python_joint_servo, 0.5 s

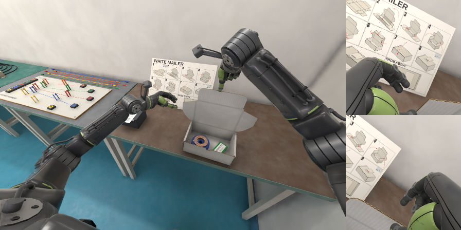R joints 85 9 -58 82 33 -97 56, 612 -10 1163, 21 -1 -98, 98 -5 21, 19, tips 15 23 124, 15 71 125, 6 43 74, -10 40 66, -22 39 59. L joints 37 45 -32 97 54 -39 74, 616 184 1024, 32 -82 -47, -93 -37 1, 36, tips 15 -21 124, 23 -72 125, 6 -72 125, -10 -40 66, -21 -39 60. Torso joints 452. Base. Head 18 42. Camera 105 26 1427, 71 23 -67, 31 -95 0
right.servo_j([1.480, 0.156, -1.014, 1.439, 0.580, -1.692, 0.983])
right.gripper.move(0.019)
right.move_thumb(0.015, 0.023, 0.124)
right.move_index(0.015, 0.071, 0.125)
right.move_middle(0.006, 0.043, 0.074)
right.move_ring(-0.010, 0.040, 0.066)
right.move_little(-0.022, 0.039, 0.059)
left.servo_j([0.641, 0.777, -0.554, 1.702, 0.950, -0.678, 1.287])
left.gripper.move(0.036)
left.move_thumb(0.015, -0.021, 0.124)
left.move_index(0.023, -0.072, 0.125)
left.move_middle(0.006, -0.072, 0.125)
left.move_ring(-0.010, -0.040, 0.066)
left.move_little(-0.021, -0.039, 0.060)
torso.move(0.452)
base.move(0.000, 0.000, 0.000)
head.move(0.314, 0.732)

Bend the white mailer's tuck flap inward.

right.servo_j([1.474, 0.158, -1.013, 1.444, 0.579, -1.688, 0.983])
right.move_middle(0.006, 0.043, 0.075)
right.move_ring(-0.010, 0.040, 0.067)
right.move_little(-0.022, 0.040, 0.059)
left.servo_j([0.639, 0.763, -0.549, 1.709, 0.921, -0.686, 1.316])
left.move_index(0.023, -0.073, 0.125)
left.move_middle(0.006, -0.072, 0.126)
